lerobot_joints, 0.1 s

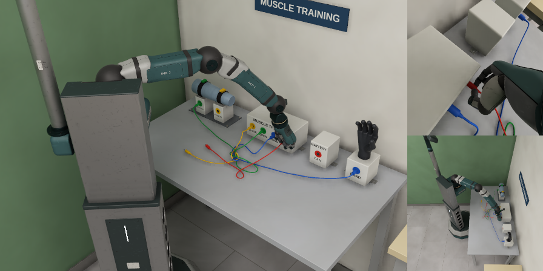R joints 74 81 57 29 60, 272 -619 50, 47 25 -84, -53 -68 -50, 0, tips 16 36 105, 19 57 108, 7 45 63. Torso joints 799. Base. Camera -1363 -348 1228, 83 3 -56, 0 -100 -6
{"j1.pos": 74.3, "j2.pos": 80.9, "j3.pos": 57.2, "j4.pos": 29.3, "j5.pos": 60.4, "grip.pos": 0, "thumb_x.pos": 16.0, "thumb_y.pos": 36.1, "thumb_z.pos": 105.2, "index_x.pos": 18.9, "index_y.pos": 56.5, "index_z.pos": 107.9, "middle_x.pos": 6.6, "middle_y.pos": 44.8, "middle_z.pos": 62.6, "t1.pos": 799.4, "forward.pos": 0.0, "left.pos": 0.0, "turn_left.pos": 0.0}

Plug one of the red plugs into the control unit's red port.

{"j1.pos": 74.4, "j2.pos": 80.4, "j3.pos": 58.2, "j4.pos": 28.9, "j5.pos": 60.3, "grip.pos": 1, "thumb_x.pos": 20.4, "thumb_y.pos": 56.2, "thumb_z.pos": 92.6, "index_x.pos": 23.0, "index_y.pos": 34.4, "index_z.pos": 92.2, "middle_x.pos": 6.6, "middle_y.pos": 44.8, "middle_z.pos": 62.5, "t1.pos": 799.4, "forward.pos": 0.2, "left.pos": 0.0, "turn_left.pos": 0.1}
